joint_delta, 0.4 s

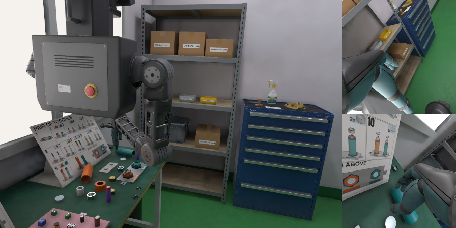R joints 4 3 -53 107 -12 -73 23, 373 100 78, 5 -4 -100, 85 52 2, 40, tips 15 19 125, 24 74 126, 6 75 125, -10 40 66. L joints 62 -5 -7 74 19 -101 -18, 680 99 432, 0 1 -100, -82 58 0, 96, tips 15 12 123, 21 -106 124, 4 -106 125, -13 -107 122. Torso joints 399. Base. Camera -742 -505 563, 94 24 -22, 26 -97 4

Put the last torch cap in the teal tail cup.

R698433448296617536572501t500500500i500500500m500500500r500501500 L499500500501500500500500 B500500500
